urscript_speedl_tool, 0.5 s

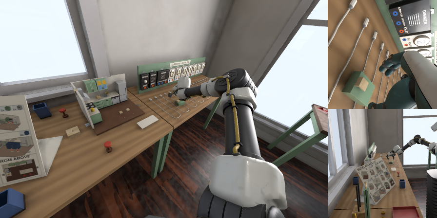R 177 424 737, 46 84 29, -51 -2 86, 62, tips 15 10 125, 23 87 125, 6 86 125, -10 40 66, -21 39 60. Base. Head -45 30. Camera 503, 8 61 79, 99 -13 0

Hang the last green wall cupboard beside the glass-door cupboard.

speedl(in_tool([0.009, 0.000, 0.017, -0.01, -0.02, 0.00]), a=5)
rq_move(81)
set_thumb([-0.002, -0.027, 0.000])
set_index([0.000, 0.007, 0.000])
set_middle([0.000, 0.011, 0.002])
set_ring([0.000, 0.000, 0.002])
set_little([0.000, 0.000, 0.000])
set_base([0.000, 0.000, 0.000])
set_head([0.00, 0.00])
